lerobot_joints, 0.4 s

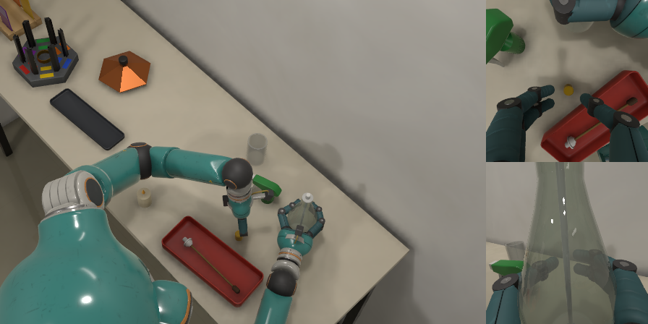R joints 52 3 -51 59 -139 -6 -94, 577 216 98, 60 80 0, 80 -60 -1, 20, tips 0 -21 139, 12 16 139, -12 17 139. L joints 37 42 -20 118 -125 114 -55, 407 231 78, 9 -4 -100, -24 -97 1, 38, tips 0 28 145, 12 -27 146, -12 -27 147. Torso joints 481. Base. Camera 63 -516 1607, 22 50 -84, 94 -33 5
{"right_j1.pos": 52.5, "right_j2.pos": 3.1, "right_j3.pos": -50.7, "right_j4.pos": 58.7, "right_j5.pos": -139.5, "right_j6.pos": -6.0, "right_j7.pos": -94.1, "right_grip.pos": 16, "right_thumb_x.pos": 0.0, "right_thumb_y.pos": -20.8, "right_thumb_z.pos": 139.2, "right_index_x.pos": 11.5, "right_index_y.pos": 16.3, "right_index_z.pos": 138.5, "right_middle_x.pos": -11.5, "right_middle_y.pos": 16.8, "right_middle_z.pos": 138.5, "left_j1.pos": 37.3, "left_j2.pos": 42.0, "left_j3.pos": -19.9, "left_j4.pos": 117.6, "left_j5.pos": -125.3, "left_j6.pos": 114.4, "left_j7.pos": -55.3, "left_grip.pos": 30, "left_thumb_x.pos": 0.0, "left_thumb_y.pos": 28.5, "left_thumb_z.pos": 145.2, "left_index_x.pos": 11.5, "left_index_y.pos": -26.8, "left_index_z.pos": 146.3, "left_middle_x.pos": -11.5, "left_middle_y.pos": -26.8, "left_middle_z.pos": 146.5, "t1.pos": 481.5, "forward.pos": 0.0, "left.pos": 0.0, "turn_left.pos": 0.0}

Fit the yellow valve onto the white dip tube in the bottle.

{"right_j1.pos": 52.5, "right_j2.pos": 3.2, "right_j3.pos": -51.1, "right_j4.pos": 58.3, "right_j5.pos": -139.4, "right_j6.pos": -6.8, "right_j7.pos": -93.9, "right_grip.pos": 4, "right_thumb_x.pos": 0.0, "right_thumb_y.pos": 8.1, "right_thumb_z.pos": 124.5, "right_index_x.pos": 11.5, "right_index_y.pos": -1.8, "right_index_z.pos": 129.8, "right_middle_x.pos": -11.5, "right_middle_y.pos": -1.2, "right_middle_z.pos": 129.6, "left_j1.pos": 39.4, "left_j2.pos": 42.8, "left_j3.pos": -24.8, "left_j4.pos": 113.6, "left_j5.pos": -122.9, "left_j6.pos": 113.8, "left_j7.pos": -52.3, "left_grip.pos": 30, "left_thumb_x.pos": 0.0, "left_thumb_y.pos": 28.9, "left_thumb_z.pos": 145.2, "left_index_x.pos": 11.5, "left_index_y.pos": -26.6, "left_index_z.pos": 146.3, "left_middle_x.pos": -11.5, "left_middle_y.pos": -27.7, "left_middle_z.pos": 146.3, "t1.pos": 480.7, "forward.pos": 0.0, "left.pos": 0.1, "turn_left.pos": 0.0}
